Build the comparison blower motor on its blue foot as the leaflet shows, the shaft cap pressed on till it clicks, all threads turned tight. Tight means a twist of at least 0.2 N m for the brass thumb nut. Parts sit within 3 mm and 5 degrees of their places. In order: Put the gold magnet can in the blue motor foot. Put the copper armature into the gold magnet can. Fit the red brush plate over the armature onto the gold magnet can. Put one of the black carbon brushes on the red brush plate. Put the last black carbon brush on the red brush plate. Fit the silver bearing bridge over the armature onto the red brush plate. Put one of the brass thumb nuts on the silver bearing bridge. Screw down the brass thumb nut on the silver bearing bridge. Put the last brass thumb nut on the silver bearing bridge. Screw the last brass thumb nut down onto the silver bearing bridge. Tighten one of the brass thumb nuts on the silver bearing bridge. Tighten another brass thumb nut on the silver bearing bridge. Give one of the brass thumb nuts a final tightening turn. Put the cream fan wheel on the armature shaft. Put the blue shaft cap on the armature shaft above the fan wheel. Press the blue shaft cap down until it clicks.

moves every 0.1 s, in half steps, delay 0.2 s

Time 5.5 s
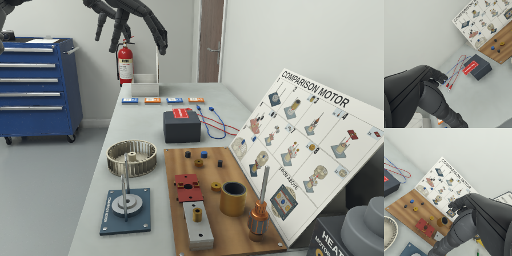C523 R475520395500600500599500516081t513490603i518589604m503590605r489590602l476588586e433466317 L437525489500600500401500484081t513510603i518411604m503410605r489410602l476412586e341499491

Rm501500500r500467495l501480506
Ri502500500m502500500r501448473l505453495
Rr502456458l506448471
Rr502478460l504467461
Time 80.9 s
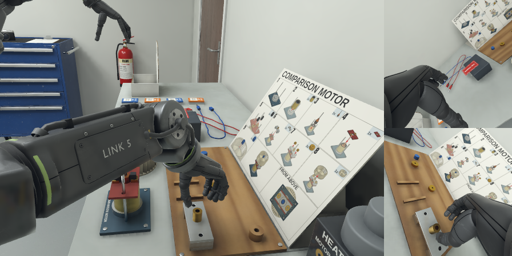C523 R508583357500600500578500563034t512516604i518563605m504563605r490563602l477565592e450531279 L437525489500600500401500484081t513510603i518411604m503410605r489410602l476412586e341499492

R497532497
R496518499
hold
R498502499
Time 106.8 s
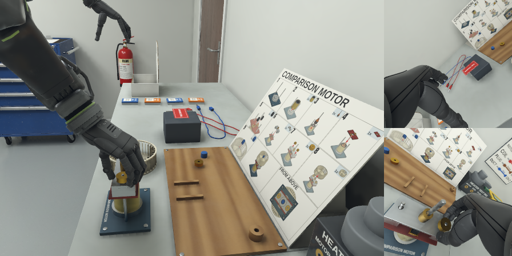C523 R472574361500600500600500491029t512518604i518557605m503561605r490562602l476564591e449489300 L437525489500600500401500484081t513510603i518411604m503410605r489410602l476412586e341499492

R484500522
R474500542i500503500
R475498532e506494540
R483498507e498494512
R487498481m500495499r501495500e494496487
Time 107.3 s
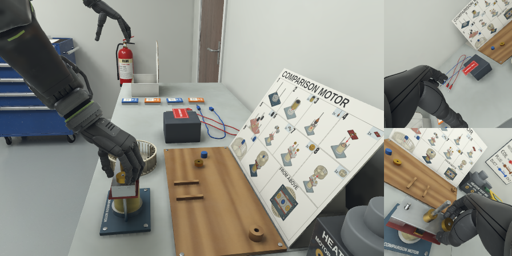C523 R470574363500600500600500490030t512518604i518559605m503562605r490562602l476564591e450489303 L437525489500600500401500484081t513510603i518411604m503410605r489410602l476412586e341499492

R489500469m500494499r501492499e492498472
R489500463m500492498r501492499
R490500461m499489498r500492499
R490500461i500499500m499487497r500496500
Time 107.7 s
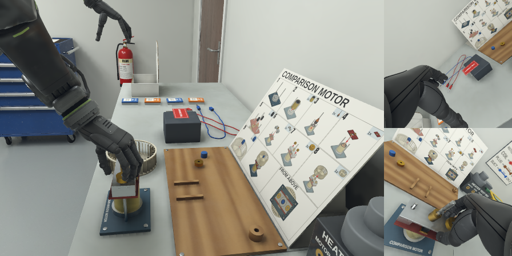C523 R469574364500600500600500491034t512518604i518560605m504568607r489566603l476564591e450488303 L437525490500600500401500484081t513510603i518411604m503410605r489410602l476412586e341499492

R493500464i499494500m500487497r500501500
R522500478i498490500r500503500
R548500495i498488499m500501500
R551500512i499490499m500505501
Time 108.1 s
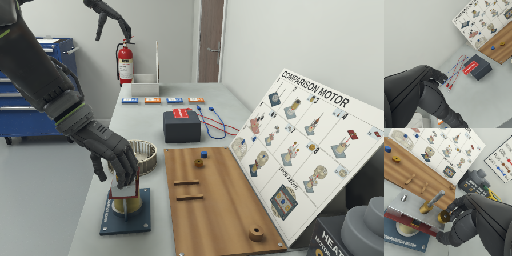C523 R468574359500600500600500491034t512517604i519569606m503559605r490558602l476564591e448488298 L437525489500600500401500484081t513510603i518411604m503410605r489410602l476412586e341499492

R536500526i500499500m500506502e512500529
R516500535i501503500
R502500539t505505500
R475500538t507509500
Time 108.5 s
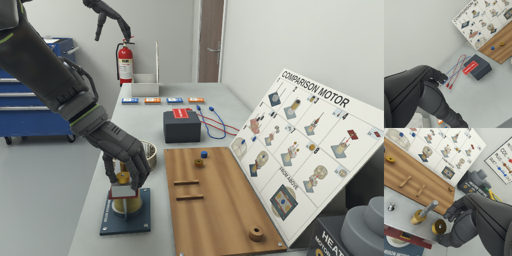C523 R475574360500600500600500491033t509513605i517557605m503560605r490561602l476564591e449489298 L437525489500600500401500484081t513510603i518411604m503410605r489410602l476412586e341499492

R451500534t507511499
R449500513t502505499
R463498490t499500500
R480498472
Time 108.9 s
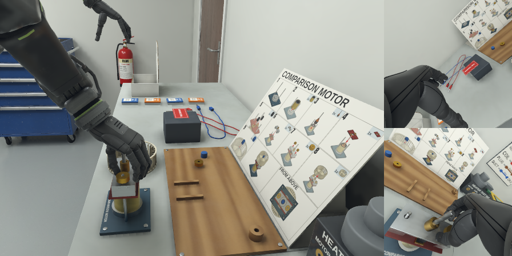C523 R472574366500600500600500491030t514518604i518561605m503561606r490561602l476564591e450489305 L437525489500600500401500484081t513510603i518411604m503410605r489410602l476412586e341499492

R487500464r500493500e490496473
R490500461m499495498r500491499
R490500461m499491498r500492499
R490500461i499498500m499489497r500497500
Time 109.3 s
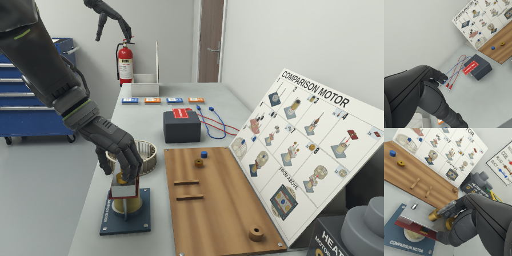C523 R469574364500600500600500491034t513518604i518561605m504568607r489566603l476564591e450488303 L437525489500600500401499484081t513510603i518411604m503410605r489410602l476412586e341499492

R495500465i498494500m500489498r500501500
R522500478i498490499m500492498r500503500
R551500493i498488499m500499500
R553500513i499490499m500503501e508504513
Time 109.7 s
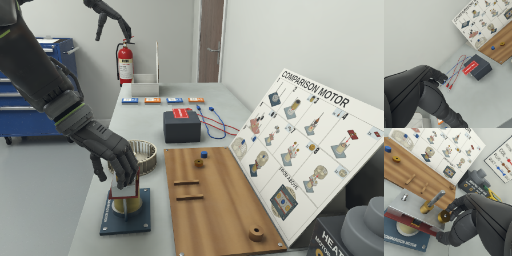C523 R468574359500600500600500491034t513518604i519569606m503560604r489559602l476564591e448488298 L437525489500600500401500484081t513510603i518411604m503410605r489410602l476412586e341499492

R536500526i500498500m500504501
R516500535i501502500
R502500539t505505500
R475500538t507509500i500503500
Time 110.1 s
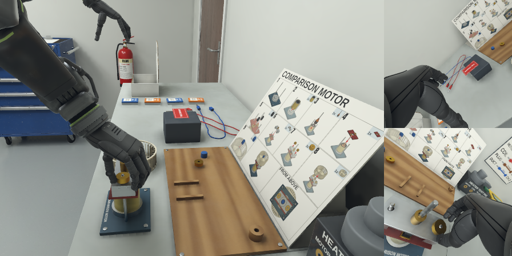C523 R475574359500600500600500491033t508513605i517557605m503560605r489562602l476564591e449489298 L437525489500600500401500484081t513510603i518411604m503410605r489410602l476412586e341499492

R451500534t507511499
R449500513t502505499
R463498490t499500500e496492501
R482498473e491492482
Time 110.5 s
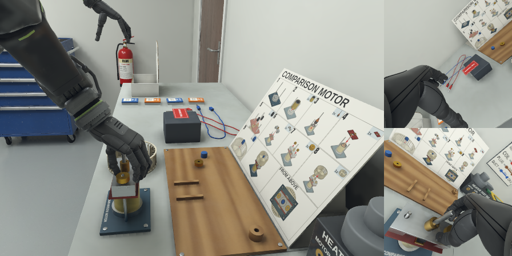C523 R472575366500600500600500491030t513518604i518561605m503561605r489562602l476564591e451489305 L437525489500600500401500484081t513510603i518411604m503410605r489410602l476412586e341499492

R487500464r501493500
R490500461r501491499
R490500461m499491499
R490500461m500489498
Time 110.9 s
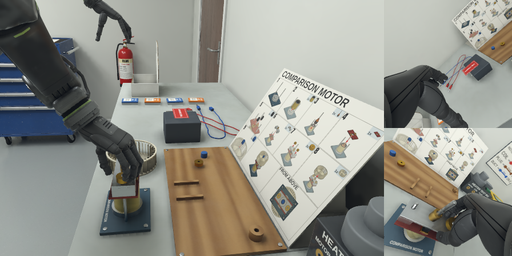C523 R469574364500600500600500491034t513518604i517561605m504568606r489566602l476564591e450488304 L437525489500600500401500484081t513510603i518411604m503410605r489410602l476412586e341499492

R495500465i499493500m500489498r500501500
R522500478i499489499m500492498
R550500495i499488499m500500501r499502501
R552500515i499490499m500504501e506504513
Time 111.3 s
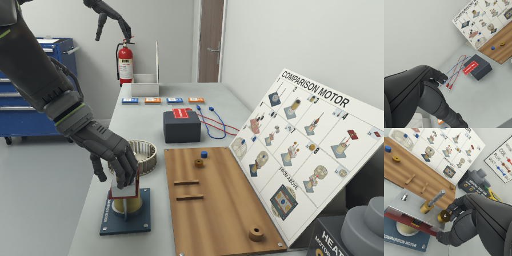C523 R468574359500600500600500491034t513518604i518569606m503559605r490559602l476564591e448488298 L437525489500600500401500484081t513510603i518411604m503410605r489410602l476412586e341499492

R536500526i500498500e510500528
R516500535i500502500
R503498537t505505500i500504501
R475500538t507509500
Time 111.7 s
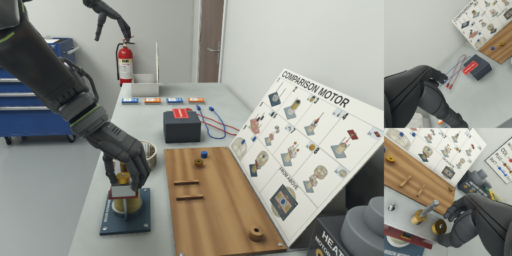C523 R475575360500600500600500491033t508513604i517557605m503560605r489561603l476564591e448489298 L437525489500600500401500484081t513510603i518411604m503410605r489410602l476412586e341499492

R451500533t507511499i500502500
R449500513t503505500
R463498490t499500500
R482498473
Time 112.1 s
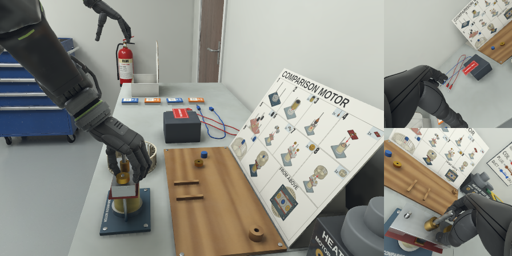C523 R472575366500600500600500491030t513518604i517561606m503561605r489561603l476564591e450489305 L437525489500600500401500484081t513510603i518411604m503410605r489410602l476412586e341499492

R487500464r501493499e492496474
R489500463m500495499r501492498e490496472
R489500463t500499500m499491498r501494498e488496471
R490500461i500497500m499489498r500498499
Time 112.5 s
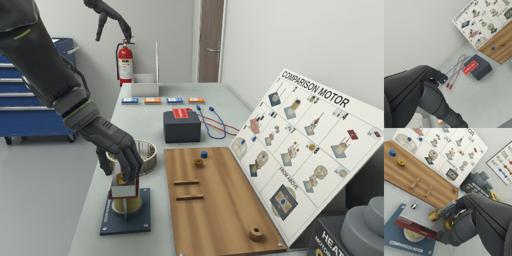C523 R469575364500600500600500491034t513518604i517561605m504568606r489565603l476564591e450488303 L437525489500600500401499484081t513510603i518411604m503410605r489410602l476412586e341499492

R492500466i499493500m500489498r500501500
R508500488i499489499m501492498r500502501
R523500512i499487499m501500500
R525500521i499488498m500503501
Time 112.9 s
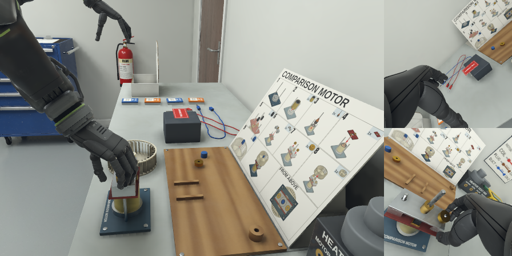C523 R468574359500600500600500491034t513518604i519570606m503559605r490560601l476564591e448488298 L437525489500600500401500484081t513510603i518411604m503410605r489410602l476412586e341500492

Ri499490498m500504501
R506500506
hold
Ri500498500
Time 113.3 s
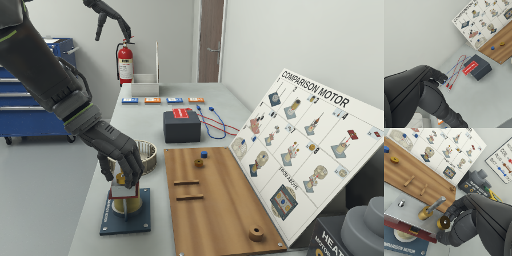C523 R471575361500600500600500490029t513518604i517558605m504560605r490562602l476564591e449488300 L437525489500600500401500484081t513510603i518411604m503410605r489410602l476412586e341500492

Ri501499500
Ri501500501
R498494499i501501501
R499474497500498500500i501502501
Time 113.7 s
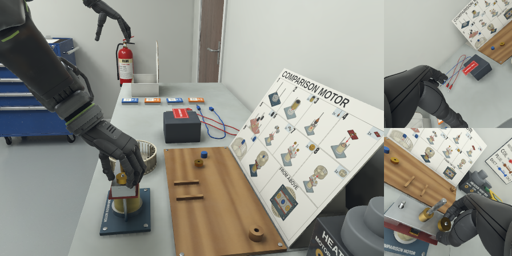C523 R472575361500600500600500491029t513517604i517557605m504561605r490562602l476564591e449489300 L437525489500600500401500484081t513510603i518411604m503410605r489410602l476412586e341500492

R499446497i500503500e476468484
R499414497500494500500e459454472
R501392504500488500500e452448467
R515394524500482500500i500501500e461458483
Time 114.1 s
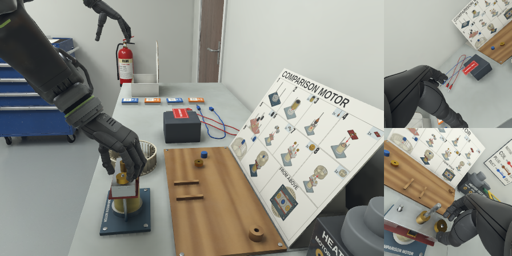C523 R472570361500600500600500491030t513517604i518559605m504561605r490562602l476564591e447487299 L437525489500600500401500484081t513510603i518411604m503410605r489410602l476412586e341500492

R533414549500478500500
R550462573500478500500
R561508589500480500500
R567544598500482500500
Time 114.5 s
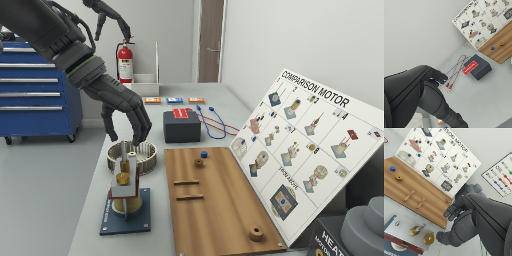C523 R475554366500600500600500501031t513517604i518561605m504561605r490562602l476564591e441479296 L436525489500600500401500484081t513510603i518411604m503410605r489410602l476412586e341499492

R567558598503484499500e552544593
R565564597503484499500e549552596
R563566596503484499500e543560594
R565566597501484498500e548588583
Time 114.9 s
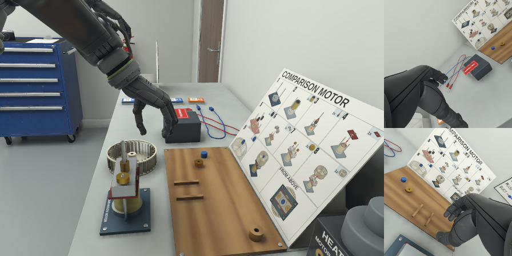C523 R486560382499600499599501511031t513517604i518561605m504561605r490562602l476564591e448484309 L437525489500600500401500484081t513510603i518411604m503410605r489410602l476412586e341499492

R565566597501484496500e549610575
R566568595503484499500e540612576
R566568595503484499500
R564566593503486499500
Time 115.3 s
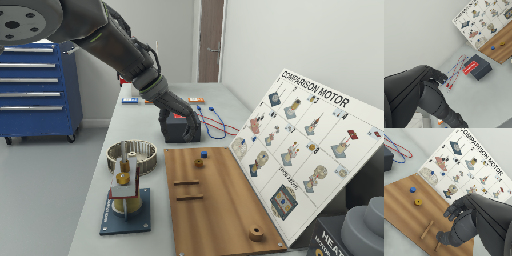C523 R497570398499600499598501521031t513517604i518561605m504561605r490562602l476564591e456496323 L437525489500600500401500484081t513510603i518411604m503410605r489410602l476412586e341499492

R557562588501486496500
R543558567501488496500e500594571
R528552543501490496500e498582544
R515538520e499558521
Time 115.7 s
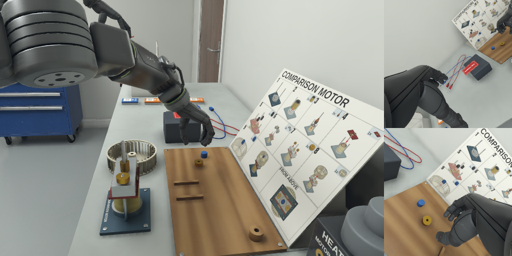C523 R508581414499600499596501529031t513517604i518561605m504561605r490562602l476564591e459512337 L437525489500600500401500484081t513510603i518411604m503410605r489410602l476412586e341499492

hold
hold
R498502499
hold
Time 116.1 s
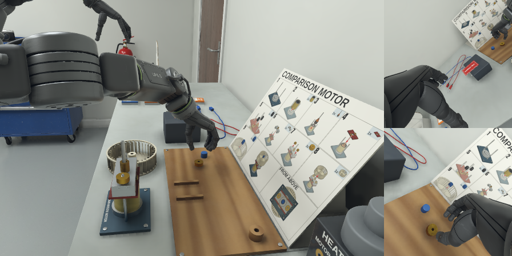C523 R511586418500600499595500532031t513517604i518561605m504561605r490562602l476564591e459522343 L437525489500600500401500484081t513510603i518411604m503410605r489410602l476412586e341499492

hold
R499520497t500496500i500504500m500504500r500504500l500503500e500526500
R499540497e499542504
R499556497e498558506
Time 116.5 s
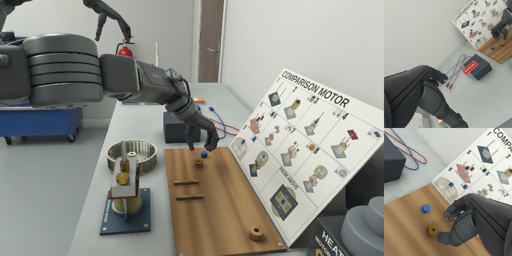C523 R511587418500600500595500532031t513517604i518561605m504561605r490562602l476564591e459522343 L437525489500600500401500484081t513510603i518411604m503410605r489410602l476412586e341499492

R498556499e495560503
R496548499i500501500e495554503
R497536497e496542505
R497520497e497526503
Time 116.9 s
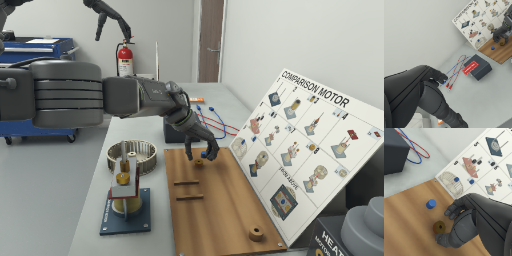C523 R511594418500600500595500532038t512514604i518565605m504565605r490565602l476567591e459530343 L437525489500600500401500484081t513510603i518411604m503410605r489410602l476412586e341499492

hold
hold
hold
Rt500503500i500497500m500497500r500497500l501496500
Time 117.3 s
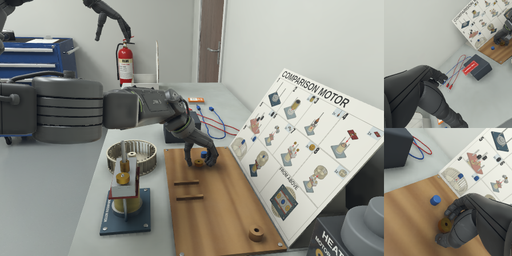C523 R510599418500600500595500532039t513514604i518565605m504565605r490565602l476567591e458535343 L437525489500600500401500484081t513510603i518411604m503410605r489410602l476412586e341499492

Rt500505500i500495500m500495500r500495500l501493500
Rt500505500i500495500r500495500
Rt500505500i500495500m500495500r500495500l500494500
Rt500504500i500495500m500495500r500495500l500495500
Rt500504500i500495500m500495500r500495500l500495500
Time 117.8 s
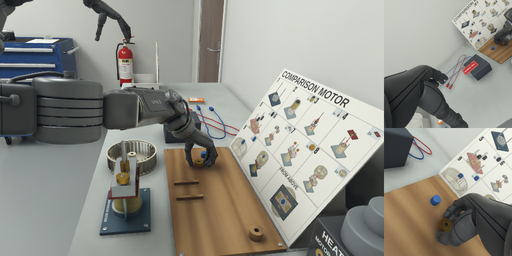C523 R510599418500600500595500532030t513518604i518560605m504560605r490561602l477560591e458535343 L437525489500600500401500484081t513510603i518411604m503410605r489410602l476412586e341499492

Rt500504500i500495500m500495500r500495500l500495500
Rt500504500i500495500m500495500r500495500l500496500
Rt500501500i500499500m499500500r500495500l500497500
Rt500506498i500498499m500500499
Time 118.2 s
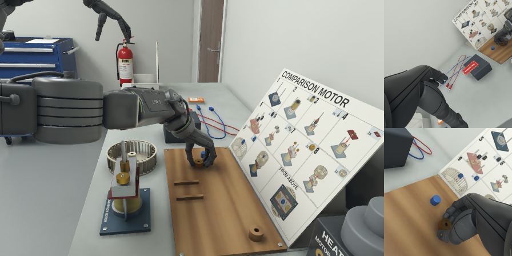C523 R510599418500600500595500532022t513521605i518555606m504555605r490555602l477554591e458535343 L437525489500600500401500484081t513510603i518411604m503410605r489410602l476412586e341499492

Rt501512497i499496498m500499499
Rt501513497i499494498m500497499
R499496497t501511497
R497480497i500492498m500495498r500499500l500499500
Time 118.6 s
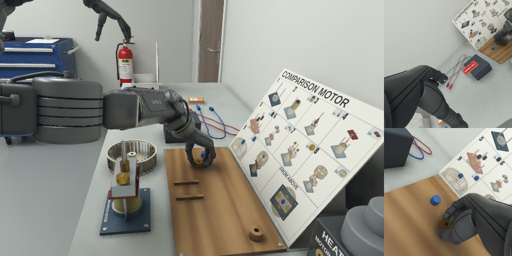C523 R510599418500600500595500532020t513523604i518555605m503555605r490550602l477552591e458535343 L437525489500600500401500484081t513510603i518411604m503410605r489410602l476412586e341499492

R494460494500498500500e504494482
R476440477500494500500
R454432460502490501500
R433430440502486501500
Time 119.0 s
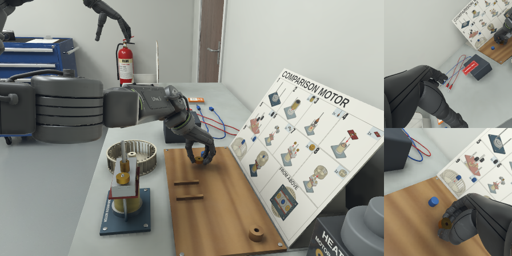C523 R510596418500600500595500532019t513523604i518555605m503555605r490550602l477551591e459534342 L437525489500600500401500484081t513510603i518411604m503410605r489410602l476412586e341499492

R418430429500484500500e518446394
R412430423500484500500e508442393
R409432420499484502500e500442397
R407434419499484502500e493448399
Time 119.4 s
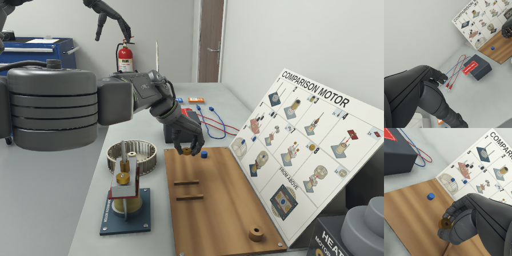C523 R500584409501600500592499539019t513523604i518555605m503555605r490549602l477551591e462528328 L437525489500600500401500484081t513510603i518411604m503410605r489410602l476412586e341499492

R407434419499484502500e487452405
R407434419497484501500e482456408
R409436420499484502500e476458412
R410442422497484501500e472456417
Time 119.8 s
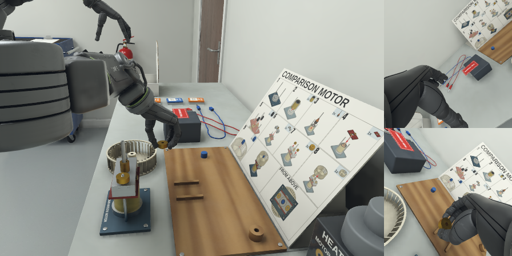C523 R485573396501600501588499547019t513523604i518555605m503555605r490549602l477551591e461519311 L437525489500600500401500484081t513510603i518411604m503410605r489410602l476412586e341499492

R416456428499484504500e470460425
R441490449e479480447
R466520470499492502500
R487528487
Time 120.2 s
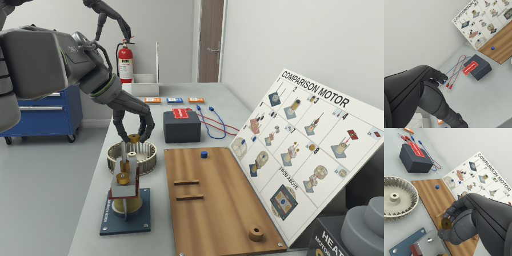C523 R471564384501600501583499555019t513523604i518555605m503555605r490549602l477551591e457512297 L437525489500600500401500484081t513510603i518411604m503410605r489410602l476412586e341499492

R496518494
R497508497499500502500
hold
hold
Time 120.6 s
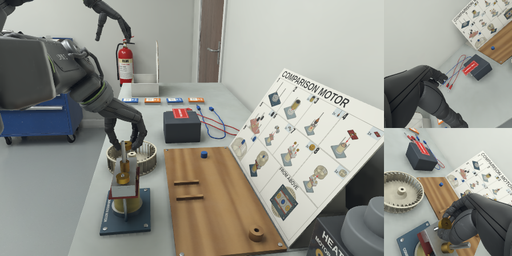C523 R469568382500600500582500557019t513523604i518555605m503555605r490549602l477551591e456513293 L437525489500600500401500484081t513510603i518411604m503410605r489410602l476412586e341499492

hold
R498502499498500499500
R496504499499500497500
R496506499
R496508499
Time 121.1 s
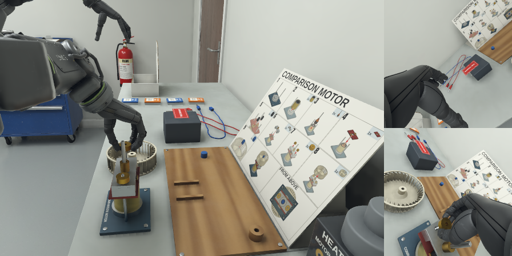C523 R468568382500600500582500557019t513523604i518555605m503555605r490549602l477551591e456513293 L437525489500600500401500484081t513510603i518411604m503410605r489410602l476412586e341499492

R499512497
R499514497
R499510497t500511497m501496499
hold
